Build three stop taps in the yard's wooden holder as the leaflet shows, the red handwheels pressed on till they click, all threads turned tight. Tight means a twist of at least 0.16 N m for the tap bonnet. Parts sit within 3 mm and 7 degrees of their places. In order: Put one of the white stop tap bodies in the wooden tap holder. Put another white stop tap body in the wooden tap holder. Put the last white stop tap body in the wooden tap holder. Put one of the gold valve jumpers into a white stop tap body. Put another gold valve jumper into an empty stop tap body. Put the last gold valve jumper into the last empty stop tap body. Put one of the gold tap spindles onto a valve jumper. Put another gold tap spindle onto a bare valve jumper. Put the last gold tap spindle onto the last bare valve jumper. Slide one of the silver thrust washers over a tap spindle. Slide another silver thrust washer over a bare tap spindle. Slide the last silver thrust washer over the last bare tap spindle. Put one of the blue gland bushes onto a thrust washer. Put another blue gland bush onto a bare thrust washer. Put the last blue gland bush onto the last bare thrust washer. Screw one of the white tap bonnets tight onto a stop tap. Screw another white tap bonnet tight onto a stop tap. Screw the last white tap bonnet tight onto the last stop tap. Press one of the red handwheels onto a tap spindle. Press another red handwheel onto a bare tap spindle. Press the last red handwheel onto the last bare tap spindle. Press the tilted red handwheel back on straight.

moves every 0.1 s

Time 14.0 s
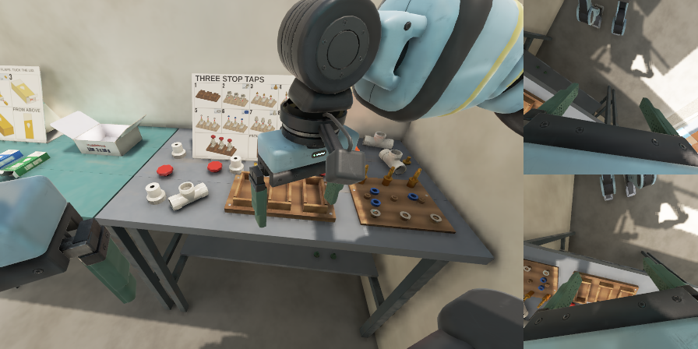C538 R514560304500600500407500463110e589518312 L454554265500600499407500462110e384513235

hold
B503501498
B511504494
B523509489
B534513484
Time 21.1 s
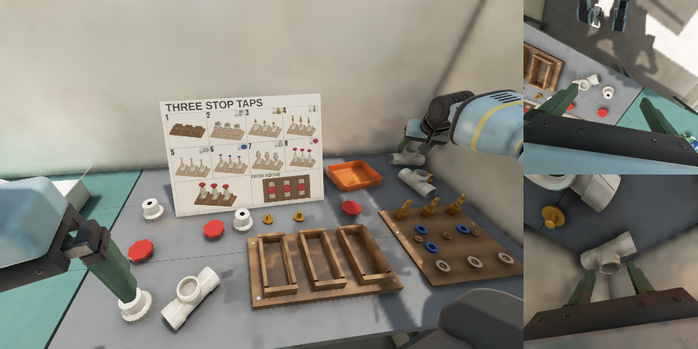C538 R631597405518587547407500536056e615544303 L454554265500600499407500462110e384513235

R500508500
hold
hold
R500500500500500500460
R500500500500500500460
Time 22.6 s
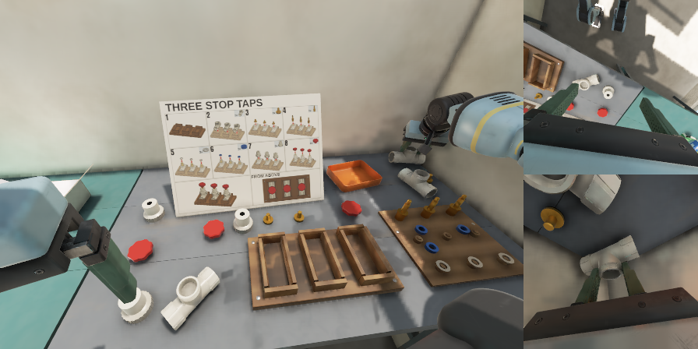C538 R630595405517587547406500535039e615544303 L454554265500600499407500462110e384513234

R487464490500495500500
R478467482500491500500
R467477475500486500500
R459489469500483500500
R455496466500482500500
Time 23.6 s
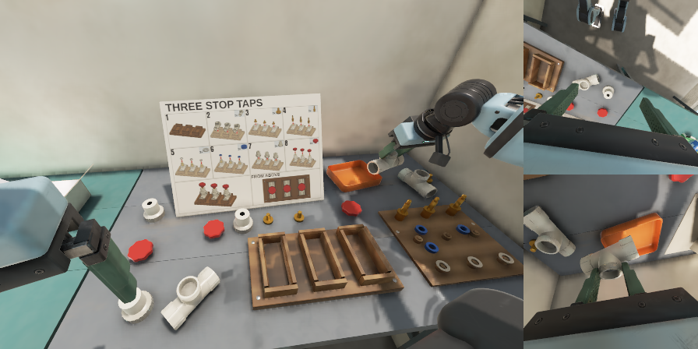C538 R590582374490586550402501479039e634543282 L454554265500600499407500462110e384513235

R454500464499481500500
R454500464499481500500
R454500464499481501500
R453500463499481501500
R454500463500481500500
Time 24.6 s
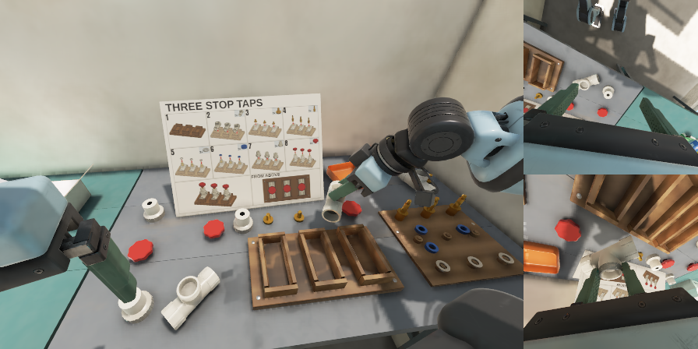C538 R541581335460586531439500421039e632541285 L454554265500600499407500462110e384513235

R455499463500481500500
R456499463500482500500
R456499462500482500500e477491525 Le500500500
R456499463499481500500e473490527
R456499463500481500500e469491528
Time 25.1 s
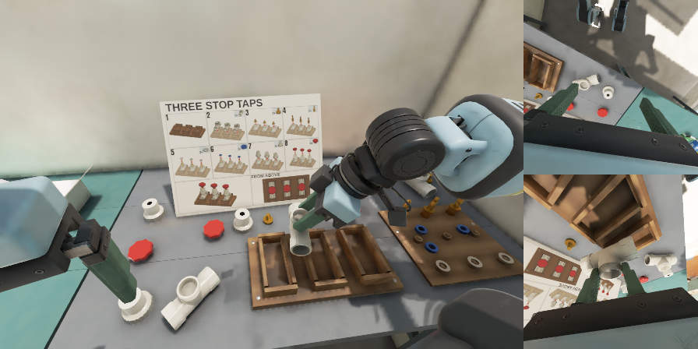C538 R516581315453587515470500405039e620537298 L454554265500600499407500462110e384513235

R459502465500483500500e467494527
R470509474500487501500e473498519
R482515484499492501500
R494512493
R499504499500499500500
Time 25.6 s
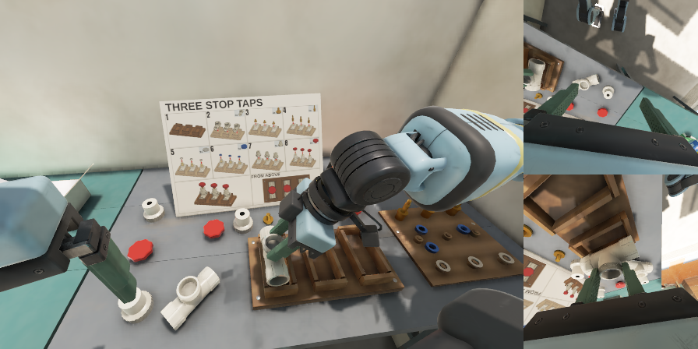C538 R505586305450587507486500401039e609537307 L454554265500600499407500462110e384513235

hold
hold
R504501503500502500500
R507503506500503500500
R505505505
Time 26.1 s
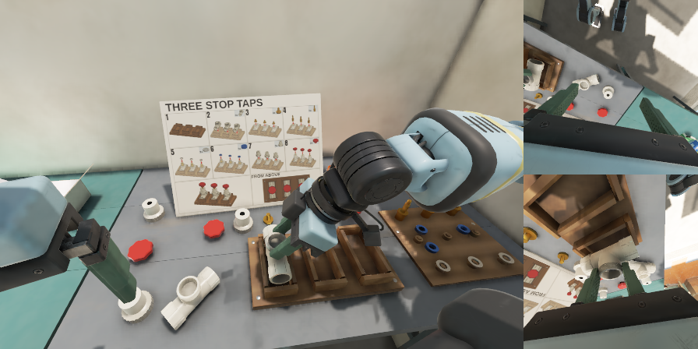C538 R507587307451587508484500401039e610537306 L454554265500600499407500462110e384513235

R501506502
R500510500
R500513500
R500514500
R500513500
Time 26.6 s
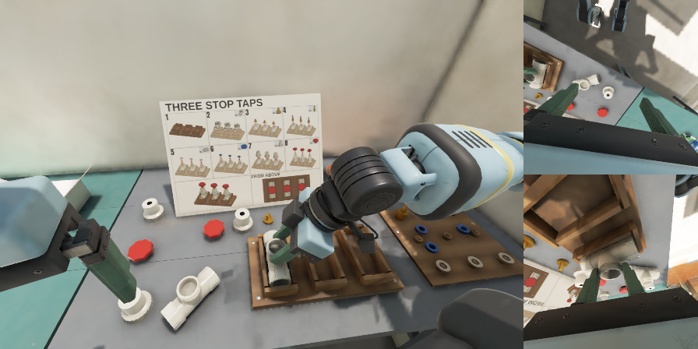C538 R507593307451587508484500401039e610540306 L454554265500600499407500462110e384513235

R500509500
R500503500
hold
hold
R500500500500500500513
hold
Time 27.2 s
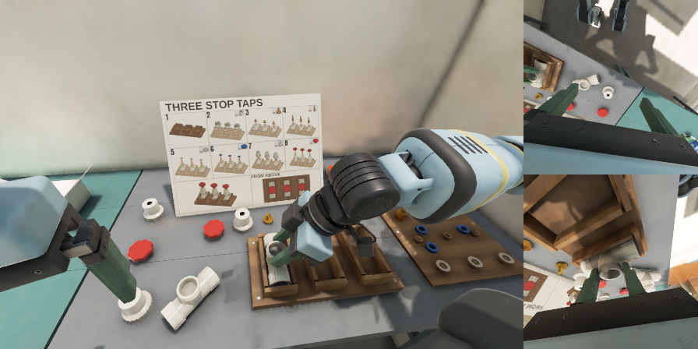C538 R507594307451587508484500401047e610541306 L454554265500600499407500462110e384513235

hold
hold
R500493500
R501480500
R509474506500502499505
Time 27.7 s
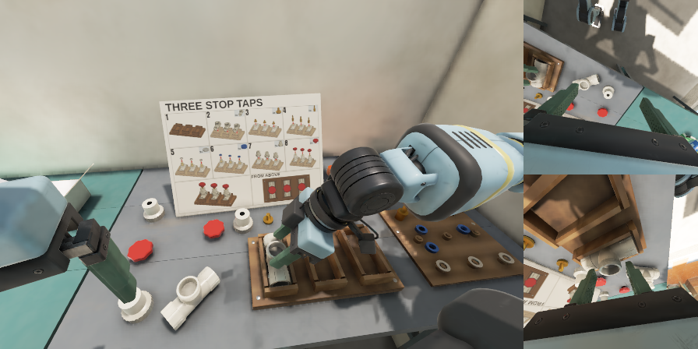C538 R507590307451587508484500401052e610540306 L454554265500600499407500462110e384513235

R523479515500505497500
R536489522499508496500e525495480 Le500500500
R544497526499509494500e528499476
R546502528498510494500e525503476
R546504529498510494500
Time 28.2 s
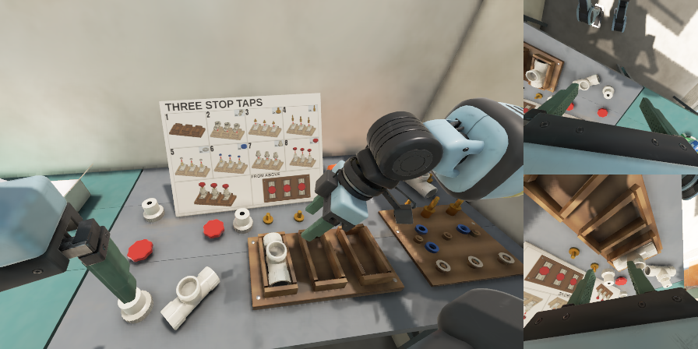C538 R526585318459590513470500405057e623538295 L454554265500600499407500462110e384513235

R546503529498510494500
R546503528498510494500
R546503528498510494500
R546503528498510494500
R547503528497510494500
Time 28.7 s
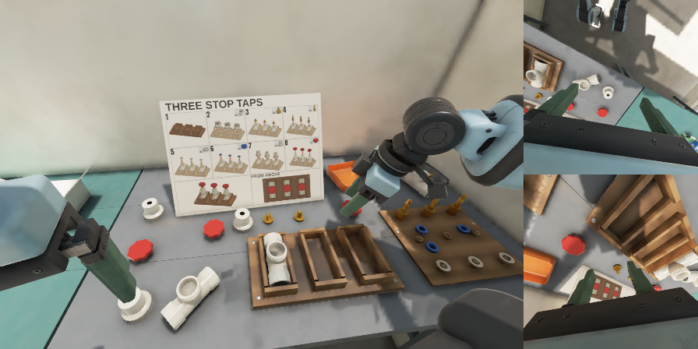C538 R551586333471595515453500412057e632541286 L454554265500600499407500462110e384513235

R547503528497510494500
R546503528497510494500
R546503528497510494500
R546503527497510494500
R545503527496510495500
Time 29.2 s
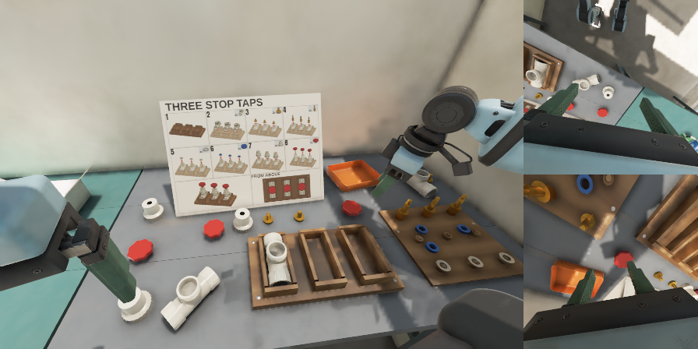C538 R576588348484598513438500422057e634542283 L454554265500600499407500462110e384513235

R545502527496511495500e497496505
R545502527496510495500e495495507 Le500498499
R546503527496510495500e493496510
R545503527496510495500e490498513
R545502527496510495500e487497516
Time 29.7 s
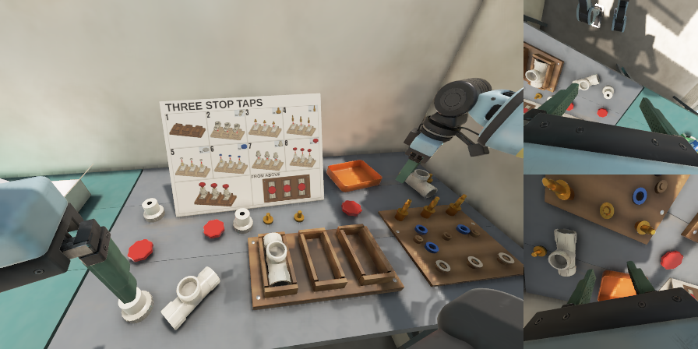C538 R601590362493600507424499435057e630541287 L454554265500600499407500462110e384513234

R545503527496510495500e484496520
R540502524496509496500
R531502519497507497500
R520501513499504498500
R508500506
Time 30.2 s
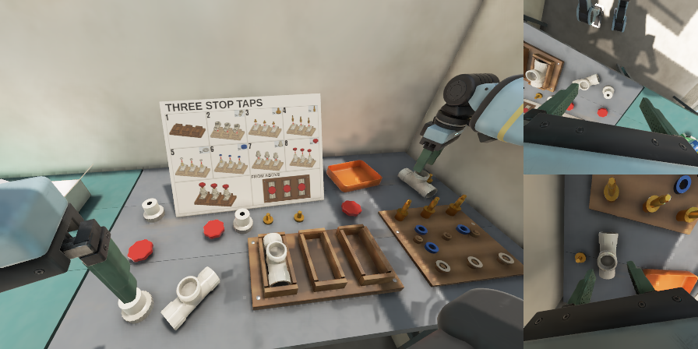C538 R620591373499600500415499447057e622540297 L454554265500600499407500462110e384513234

R501500502500500499500
hold
hold
R501508498
R503516496
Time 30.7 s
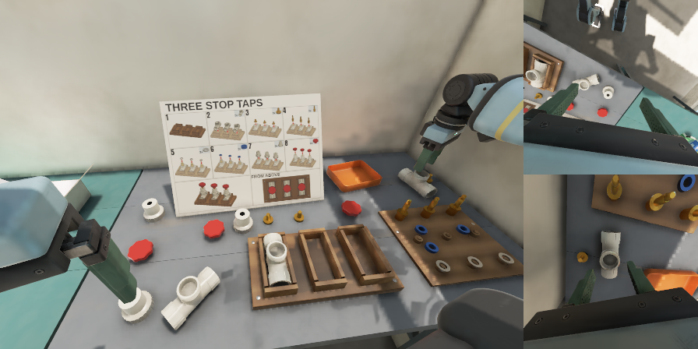C538 R620592373500600500415500447057e622540297 L454554265500600499407500462110e384513234

R502519496
R500518498
R500513500
R500508500
hold
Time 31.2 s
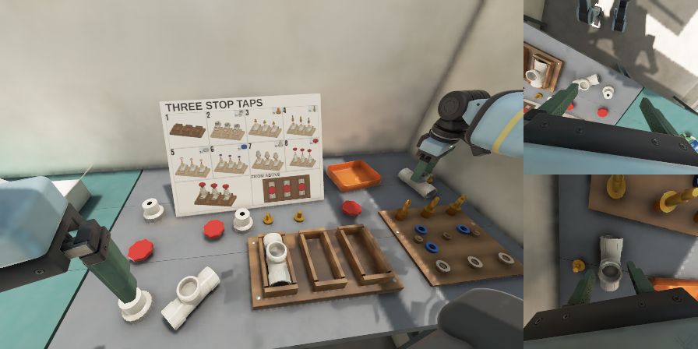C538 R621600372500600500415500447057e623543296 L454554265500600499407500462110e384513234

R500501500
R501500500500500500460
R500500500500500500460
R500500500500500500460
R500500500500500500460
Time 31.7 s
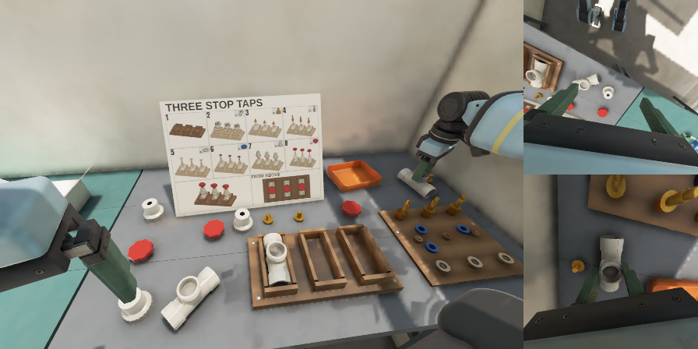C538 R621600372500600500415500447039e623543296 L454554265500600499407500462110e384513234

hold
hold
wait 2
R496486499 L486505494
R490473497500501499500 L471510489
R475466492500502499500 L459513484
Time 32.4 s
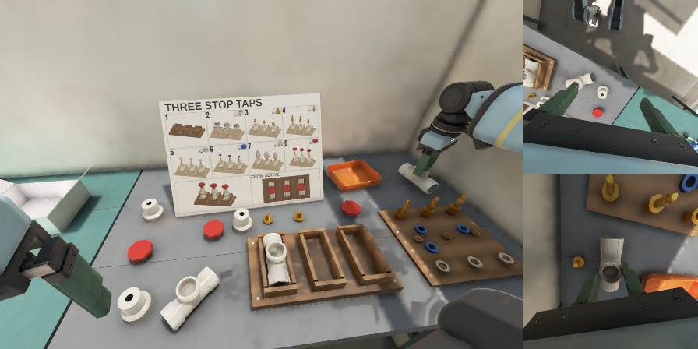C538 R618593371501600500415501448039e623541295 L446557262501600499407500462110e379516230

R462468487500502500500 L453515481
R457471484500502500500e503490496 L451517480e472523449
R455473482499503501500e501491498 L452516481
R455477477499503501500e502493496 L460513484
R457483472500503500500 L471509489
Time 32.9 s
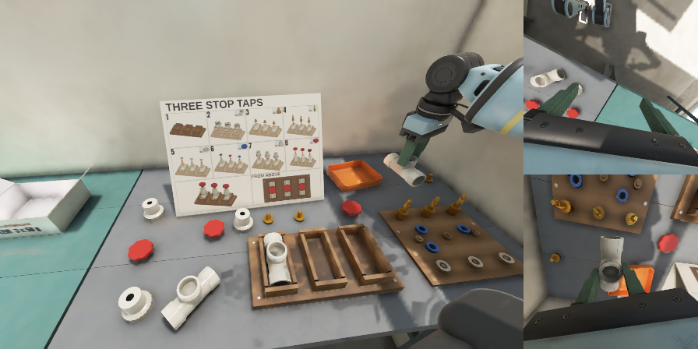C538 R595579361501600500412501452039e625537293 L422564253501600500407501462110e367528204

R460488466500503500500 L485505494
R463493462499503501500
R465496458499503501500 L500500500
R466499456499503501500
R467500455499503501500
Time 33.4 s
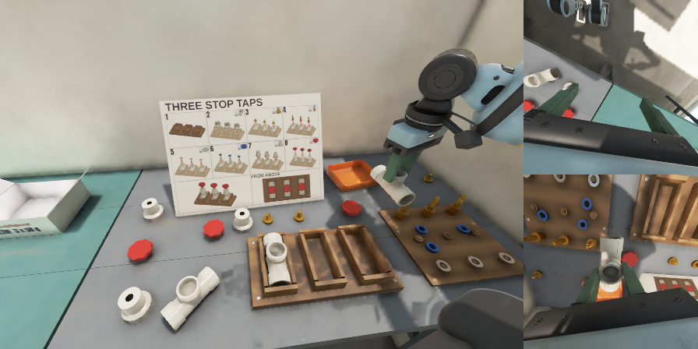C538 R575576340501600501410501457039e629537289 L419565252500600499407500462110e365530200

R467501455499503501500
R467501455499503501500e499495499
R468502456499503500500
R469507457499503500500
R471516461499503501500
